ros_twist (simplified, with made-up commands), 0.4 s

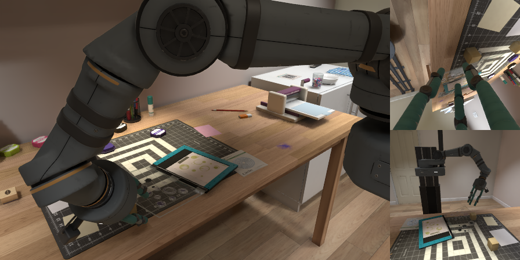R 469 381 87, 43 -51 -74, 67 73 -11, 48. Camera -11 584 510, 72 -55 -42, -62 -79 -1

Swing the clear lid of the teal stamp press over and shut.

twist: {linear: {x: 0.010, y: -0.032, z: -0.025}, angular: {x: 0.00, y: 0.00, z: 0.00}}
gripper: {position: 0.048}
